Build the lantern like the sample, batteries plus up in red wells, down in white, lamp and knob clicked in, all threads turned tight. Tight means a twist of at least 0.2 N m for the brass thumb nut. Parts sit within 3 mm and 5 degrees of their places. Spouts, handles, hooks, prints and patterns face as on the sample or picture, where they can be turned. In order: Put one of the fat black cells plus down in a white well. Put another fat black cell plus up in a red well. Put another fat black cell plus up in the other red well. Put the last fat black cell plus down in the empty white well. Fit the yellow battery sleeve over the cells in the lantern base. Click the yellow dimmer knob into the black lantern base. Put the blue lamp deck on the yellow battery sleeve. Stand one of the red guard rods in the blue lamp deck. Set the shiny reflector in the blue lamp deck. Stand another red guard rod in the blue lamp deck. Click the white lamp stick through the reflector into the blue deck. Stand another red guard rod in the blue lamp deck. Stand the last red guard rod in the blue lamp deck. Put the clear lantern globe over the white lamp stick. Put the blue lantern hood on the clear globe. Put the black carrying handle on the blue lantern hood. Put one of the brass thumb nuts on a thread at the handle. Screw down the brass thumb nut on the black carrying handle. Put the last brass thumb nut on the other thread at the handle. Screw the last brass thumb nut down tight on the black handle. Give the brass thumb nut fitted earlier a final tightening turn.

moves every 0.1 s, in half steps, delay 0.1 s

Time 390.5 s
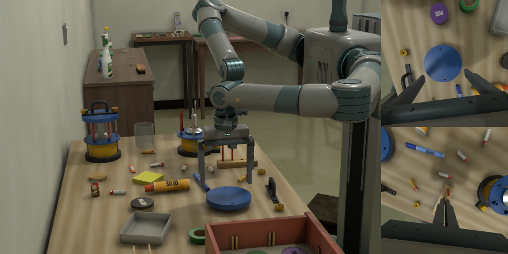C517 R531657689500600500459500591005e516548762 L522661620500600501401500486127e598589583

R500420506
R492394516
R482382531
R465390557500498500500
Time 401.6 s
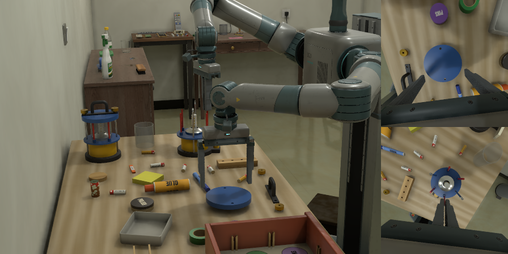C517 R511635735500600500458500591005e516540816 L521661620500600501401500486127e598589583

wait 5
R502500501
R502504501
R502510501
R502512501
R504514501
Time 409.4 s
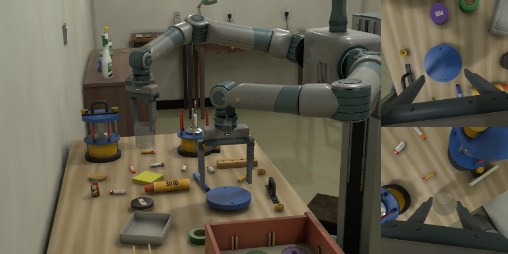C517 R451657750500600500418500558074e505570814 L522661620500600501401500486127e599589583

R502434501
R504402501
R504368500
R508346501500498500500
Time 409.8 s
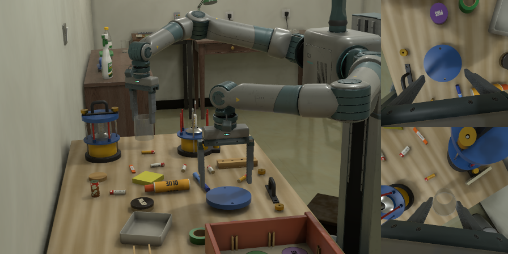C517 R451647750500600500418500558074e506566814 L521661620500600501401500486127e599589583

R519336495500494500500e521426489
R537338486500488500500e526420488
R568356474500480500500e528424494
R596380462500470500500e529432498
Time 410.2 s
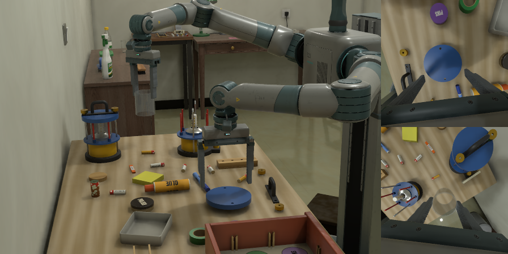C517 R454622748499600500416500554074e509554814 L521661620500600501401500486127e599589583

R626412452501462498500e526444504
R644442444501456498500e523454502
R657466438501452498500
R659484437499452497500
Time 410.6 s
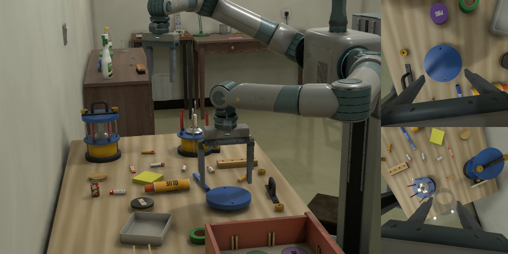C517 R473608740499600500407499536074e514543815 L522661620500600501401500486127e599589583

R644514444499456497500
R620546454499464497500
R582588469499474497500
R548616482e473546486
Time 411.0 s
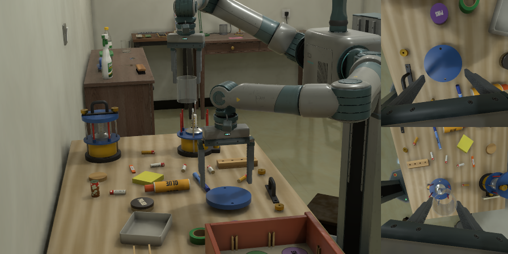C517 R495610731499600500401499513074e516540814 L522661620500600501401500486127e598589583

R522622493
R509608499
R506576502
R503548503
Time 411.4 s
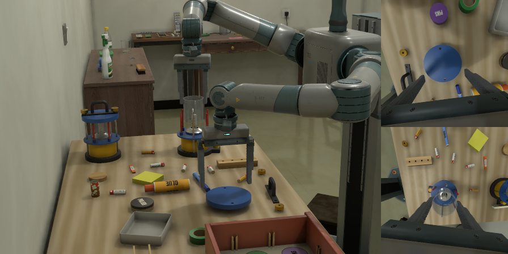C517 R499629729500600500400500509074e512547813 L521661620500600501401500486127e598589583

R503522503
hold
R502502501
hold
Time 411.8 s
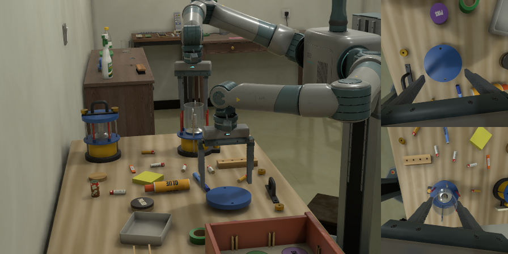C517 R499633729500600500400500509074e510550813 L522661620500600501401500486127e598589583

hold
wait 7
R502502505
R502506505
R502510507
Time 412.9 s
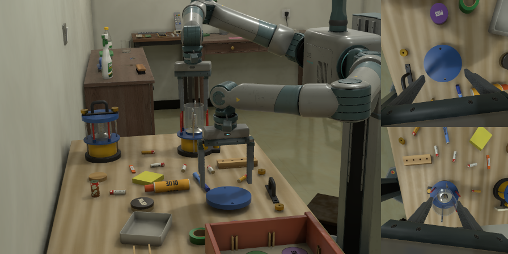C517 R499634729500600500400500509074e510550812 L521661620500600501401500486127e598589583

R500512504
R501512503
R501512503
R501512503
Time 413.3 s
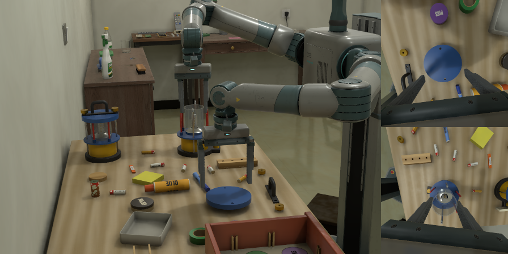C517 R499636730500600500400500509074e510552813 L521661620500600501401500486127e598589583

R501512503
R501512503
R502512501
R502512501
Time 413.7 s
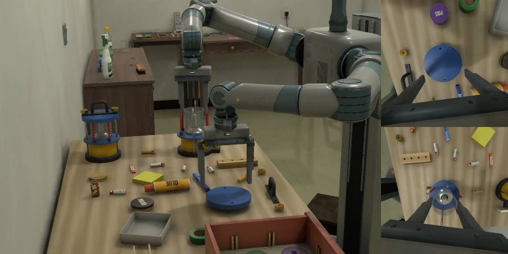C517 R499638730500600500400500509074e509553813 L521661620500600501401500486127e598589583

R502512501
R501498503
hold
hold
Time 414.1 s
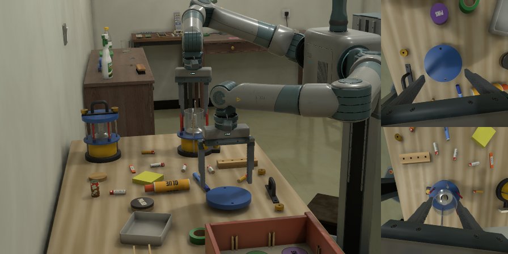C517 R499639730500600500400500509074e509553812 L522661620500600501401500486127e598589583

hold
hold
hold
R504498501500500500511 L502510507
L502522511
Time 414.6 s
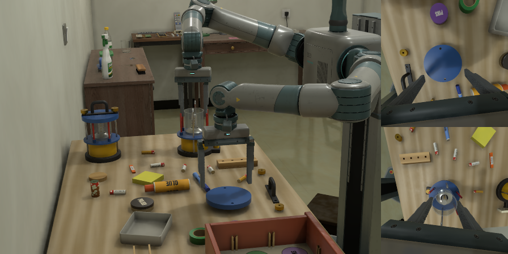C517 R499639730500600500400500509074e509554813 L521661620500600501401500486127e598589583

L504530512
R501498503 L503530508
L503528503
L502528501
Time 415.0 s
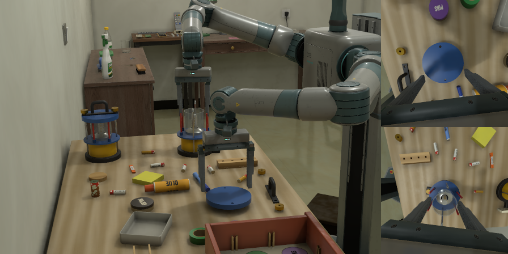C517 R499639730500600500400500509085e509553812 L522665621500600501401500486127e598591583

L501522496
L502518494
hold
hold
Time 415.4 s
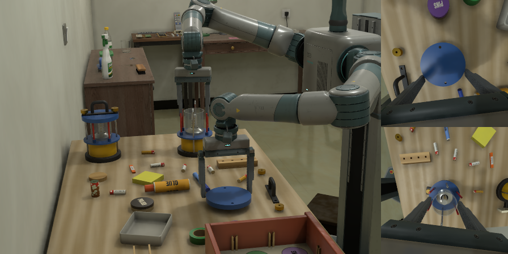C517 R499639730500600500400500509085e509553813 L522669620500600501401500486127e598593583

L502500501
L501498503500500500460
L501498503500500500460
L501498503500500500490
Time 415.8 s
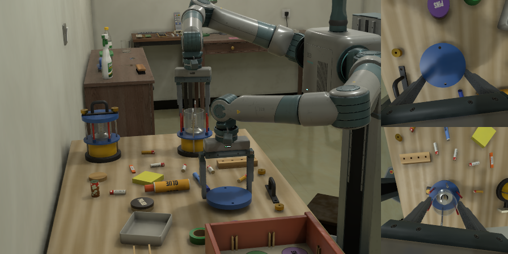C517 R499639730500600500400500509085e509553813 L522670620500600501401500486124e598593583

L501498503500500500490
L502498501500500500490
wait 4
R502488501 L501486503
R502474501 L501470503
R501444503 L499440502
R502418505 L501410503
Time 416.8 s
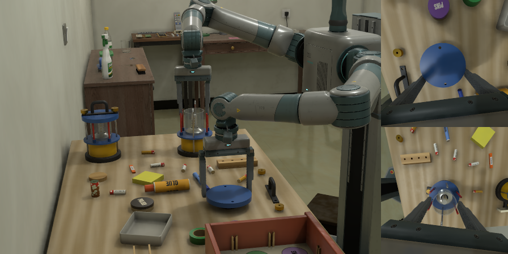C517 R499637729500600500400500509085e509553813 L522668620500600501401500486124e599593583

R503388514 L501378503e494442504
R509372527e530442522 L500354504
R514374553e536444546 L499342515
R521388579e541454573 L497342531498502499500
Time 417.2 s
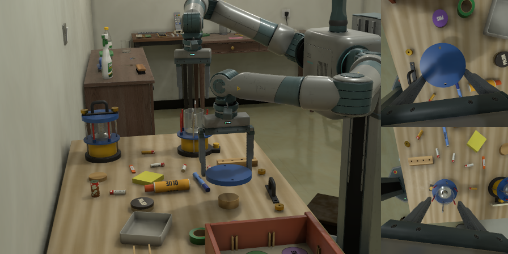C517 R500620732500600500400500509085e513546815 L522649620500600501401500486124e599585583

R529418609e543474600 L491356558498504499500
R535442633 L484376586498506499500
R538466647 L479406616498506499500
R540480652 L475436638500508500500
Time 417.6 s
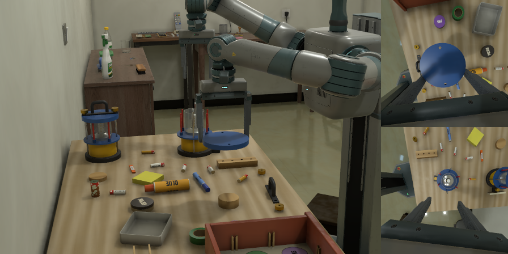C517 R504607748500600499400500509085e520540830 L520627629500600500401500488124e594574586

R541490655e560532639 L473464655500508500500
R543492656 L471482660500508500500
R542496653 L471494665500508500500
R541502646 L471496665502510501500e401480591
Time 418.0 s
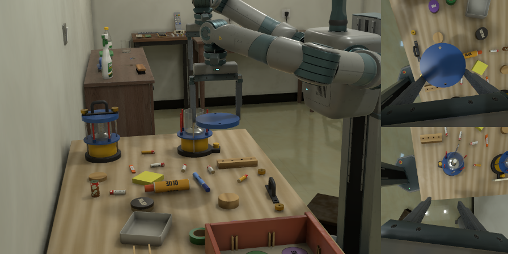C517 R511604773500600499400500509085e530544853 L516620654500600500400500492124e580568596

R535512622 L469498664502510501500
R528522594 L469498664502510501500
R519526557 L471498665502508501500
R511526528 L470498662502508501500e413488621
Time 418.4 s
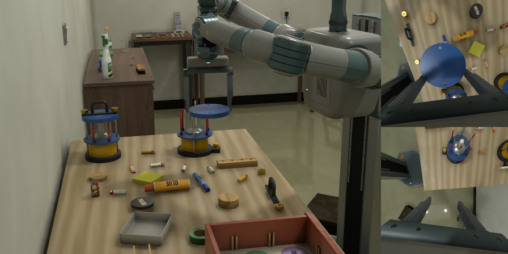C517 R516607792500600499400500509085e541554871 L511620680500600500400500498124e564565612

R505518508 L470498662500508500500e419488628
L471498660500508500500e425488634
L472498663501510503500e432492639
L473500661501510503500e443494639
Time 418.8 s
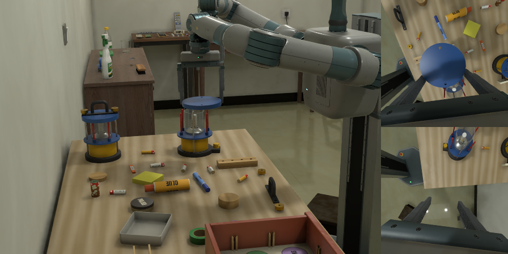C517 R516610795500600500400500509085e543557874 L505620707501600500400501502124e551562632

L474508651501508503500
L477518633501506503500
L483530601501506503500
L490540567
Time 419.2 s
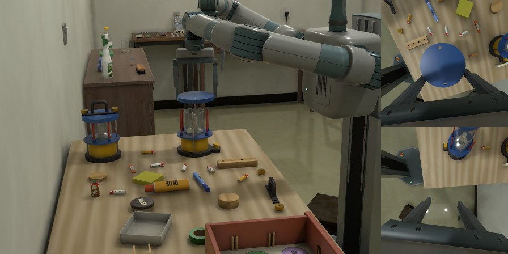C517 R517610795500600500400500509085e543557874 L501622731500600500400500507124e542562654

L495536535
L501528515
L502516505500500500500
R503498499 L504508501
